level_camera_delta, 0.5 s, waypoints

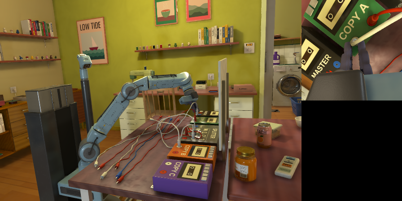R 238 300 1210, 25 83 -50, -89 -1 -46, 11. Base. Camera 392, -1 19 98, 100 7 0

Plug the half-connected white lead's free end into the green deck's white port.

R499519499500500500489
